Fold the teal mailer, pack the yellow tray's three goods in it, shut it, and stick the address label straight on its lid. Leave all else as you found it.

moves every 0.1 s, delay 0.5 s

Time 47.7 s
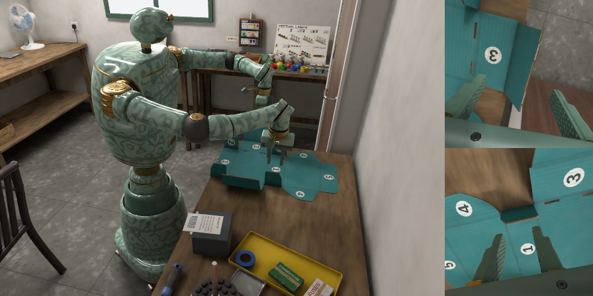C532 R548668491503599510403500524036e479614459 L543669577498600494525507597084e509618644

R500503500 L489502466498530497500
R500502500 L489505466498530497500
R499502501 L489509465498530497500
R499502501 L488514463497530497500
R500503500 L488520461497530497500
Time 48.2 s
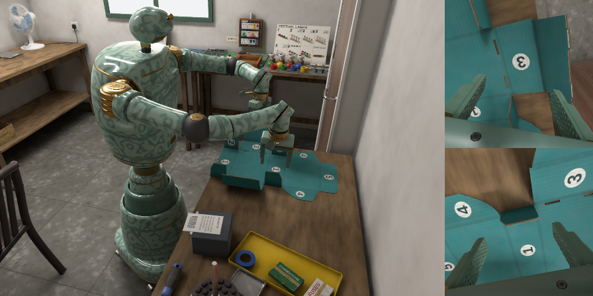C532 R548669491502599510403500524084e479615460 L539669561499600491569507572084e512623632

R500503500 L488524461498530497500
R499503500501501500500 L488526460498530497500
R499502500 L489527462497528497500
R500502500 L493530476498518497500
R500504501 L497531492e488521491
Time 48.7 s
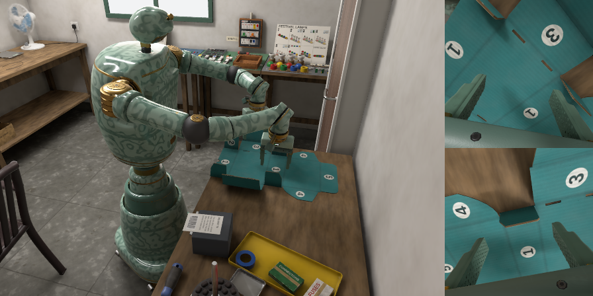C532 R548671492502599510403500524084e479616460 L533673542498599489597505524084e513629617

R500514502 L500527500
R499524501 L500520501
R498529500 L500513500
R497526500 L499508500
R496517501 L499510500
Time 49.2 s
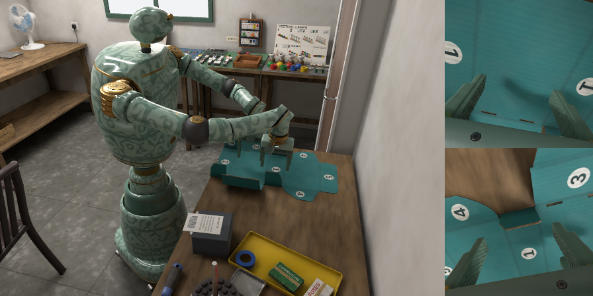C532 R549673491502599511403500525084e479617460 L528687524496599487597500476084e508639600

R494506501 L499511500
R492497501e496495489
R491492501 L499512501
R488488503
R483486504
